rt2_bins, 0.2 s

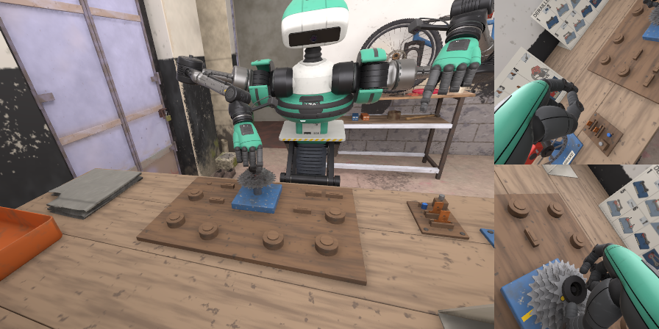R 485 -137 122, -1 -1 -100, 88 47 -1, 29, tips 16 16 107, 16 77 108, 7 44 74, -10 40 66, -21 39 59. L 395 300 281, 0 -1 -100, -91 42 0, 0, tips 33 -78 94, 29 -110 122, 6 -40 64, -10 -38 59, -22 -37 54. Base. Camera 1054 43 421, -85 -31 -43, -29 95 -10

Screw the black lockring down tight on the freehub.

0 128 129 128 129 127 190 177 128 128 128 128 128 128 128 128 128 128 128 128 128 128 128 128 128 128 128 128 128 255 128 128 128 128 128 128 128 128 128 128 128 128 128 128 128 128 128 128
